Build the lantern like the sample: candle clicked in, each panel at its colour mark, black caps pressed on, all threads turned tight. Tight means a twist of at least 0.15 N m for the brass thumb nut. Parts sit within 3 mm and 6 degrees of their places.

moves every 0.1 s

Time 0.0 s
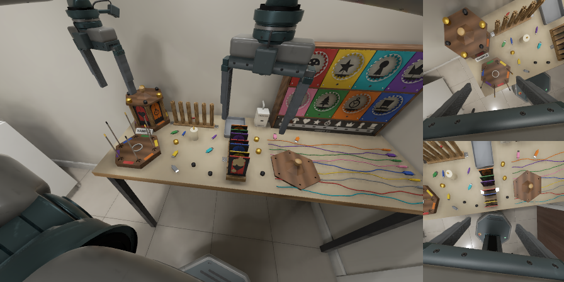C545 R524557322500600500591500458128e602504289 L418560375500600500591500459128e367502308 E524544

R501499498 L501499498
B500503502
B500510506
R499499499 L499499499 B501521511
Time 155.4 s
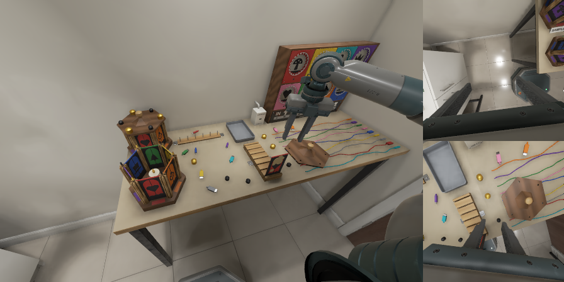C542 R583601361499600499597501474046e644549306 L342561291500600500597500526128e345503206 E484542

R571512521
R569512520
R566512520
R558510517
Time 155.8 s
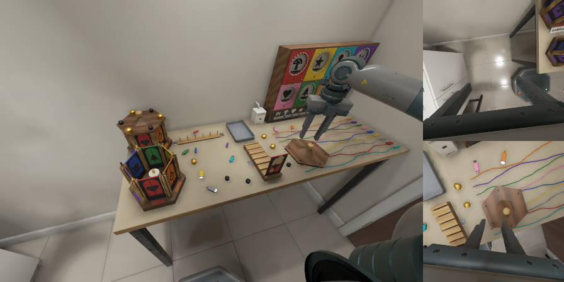C542 R605605368499600499597501474046e649551297 L342561291500600500597500526128e345503206 E484542

R547508514
R533505509
R519502505
hold
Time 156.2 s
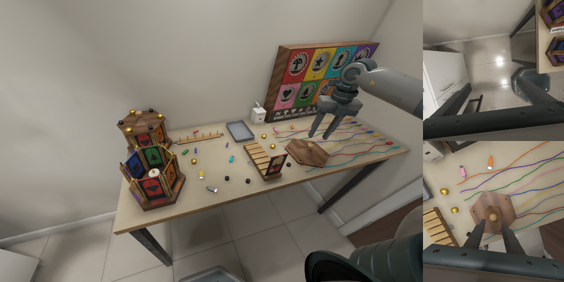C542 R616606370499600499597501474046e651552294 L342561291500600500597500526128e345503206 E484542

hold
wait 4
R499499499
R498499499
hold
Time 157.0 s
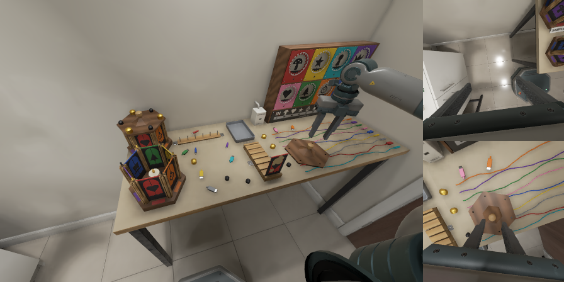C542 R616606371500600500597500474046e651552294 L342561291500600500597500526128e345503206 E484542

hold
hold
hold
R499506501e498498501
R498513503e498499503
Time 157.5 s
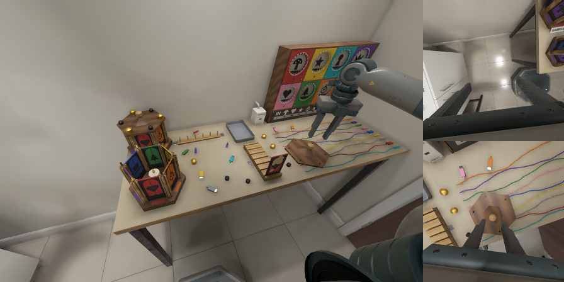C542 R616607371500600500597500474046e651552294 L342561291500600500597500526128e345503206 E484542

R498520503e498500503
R499524502
R499527500
R500527499
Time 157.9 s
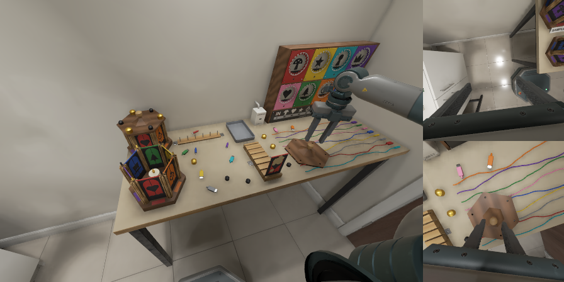C542 R615614372500600499597500474046e651552295 L342561291500600500597500526128e345503206 E484542

R500523499
R500518499
R500512499
R500508499
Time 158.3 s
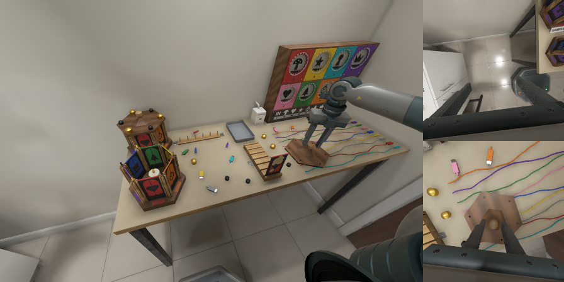C542 R615621372500600500597500474046e651554295 L342561291500600500597500526128e345503206 E484542

R500504500
hold
hold
R500499499501500500460
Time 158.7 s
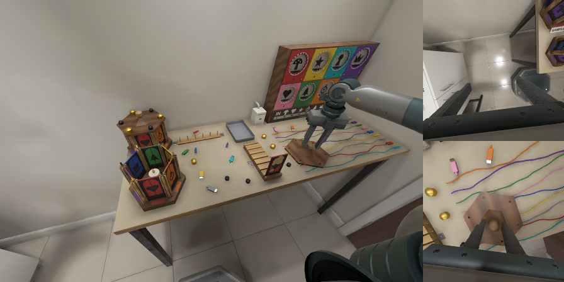C542 R615622372500600500597500474046e651554295 L342561291500600500597500526128e345503206 E484542

R500499499501500500460
R500499499500500500475
hold
R500499499
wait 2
R498485498
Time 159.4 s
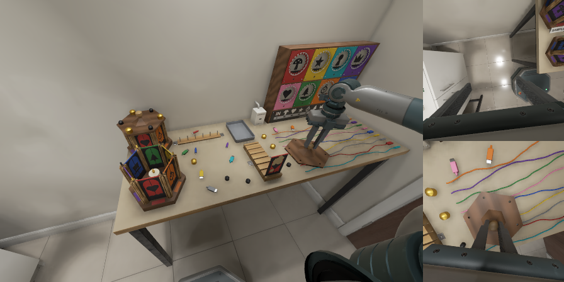C542 R615622372500600500597500474025e651554295 L342561291500600500597500526128e345503206 E484542

R494470497
R483454495500498500500
R472446492500497500500
R461443489500496500500
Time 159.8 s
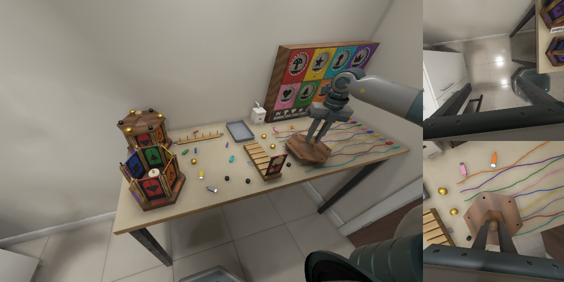C542 R611611371500600500597500475025e650552296 L342561291500600500597500526128e345503206 E484542

R455444487500496500500
R453446486500495500500e487482520
R451448485500495500500e484481524
R448452484500494500500
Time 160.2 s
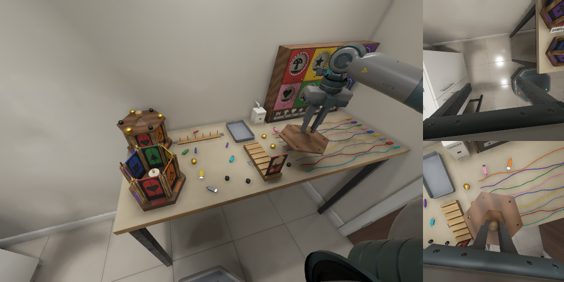C542 R596594367500600500598500480025e647547302 L342561291500600500597500526128e345503206 E484542

R443458483500494500500
R438470482500494500500
R434480481500493500500
R432488480499493500500e470484534
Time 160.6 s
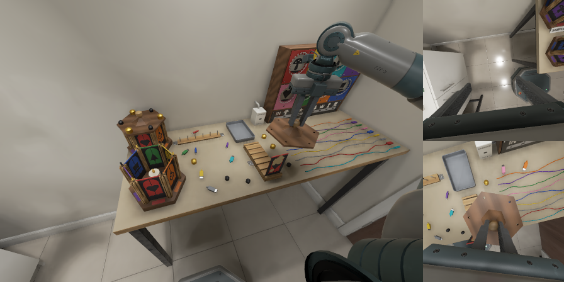C542 R577583362501600501599500487025e640542311 L342561291500600500597500526128e345503206 E484542

R431491480500493501500
R431493479500493501500
R430493479500493501500
R430494479500493500500e455483537
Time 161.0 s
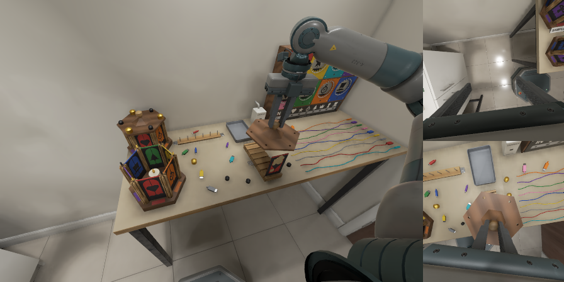C542 R555581357501600501600500494025e629537323 L342561291500600500597500526128e345503206 E484542

R430494480499493501500e451482536
R430494480499493501500e447482535
R431493480500493501500e444483533
R431493479500492501500e441484531
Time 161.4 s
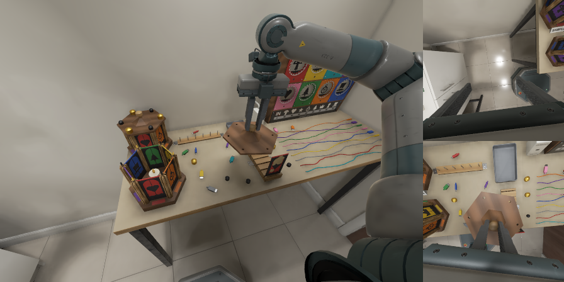C542 R532579351500600500600500502025e613531334 L342561291500600500597500526128e345503206 E484542

R431494479500492500500e438484529
R430494479500493501500e435485526
R430494480500493501500e433486523
R431494480500493501500e431488520
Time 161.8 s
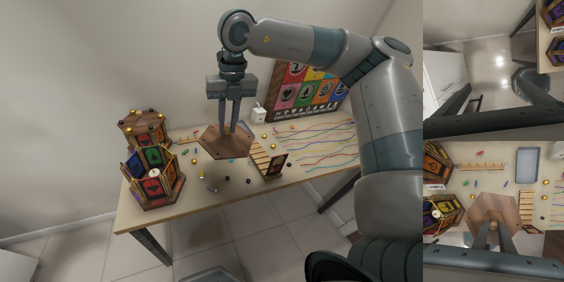C542 R510577345501600500599499510025e593526343 L342561291500600500597500526128e346503206 E484542

R431495480500493501500e430488516
R431497480500493500500e429490513
R432498480500493500500e429491509
R434498480500493501500e431493505
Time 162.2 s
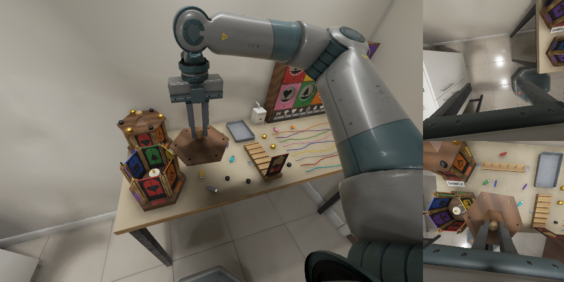C542 R488577340501600500598499518025e571522348 L343561291500600500597500526128e346503206 E484542

R438499481500493501500e436495502
R449499484500494501500
R461499488
R477499492
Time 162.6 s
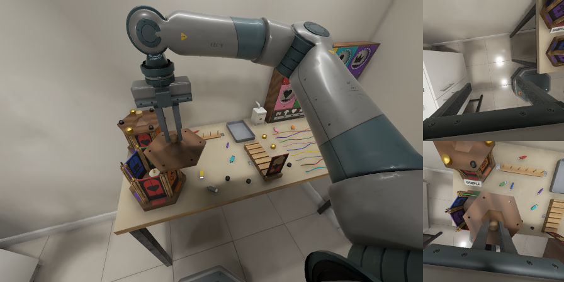C542 R470576335501600500597499525025e553520349 L343561291500600500597500526128e346503206 E484542

R489499496501499501500
hold
hold
hold
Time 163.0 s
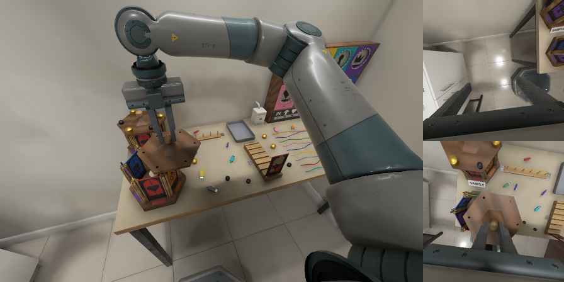C542 R467577334500600501597500525025e550520349 L343561291500600500597500526128e346503206 E484542

hold
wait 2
R503498499
hold
hold
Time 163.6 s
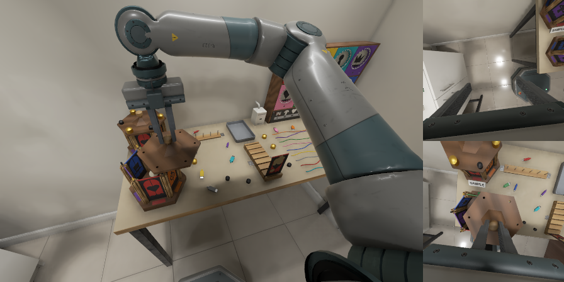C542 R467576334500600501597500525025e550520349 L343561291500600500597500526128e346503206 E484542

R502499500
hold
hold
R484499495
R467499490
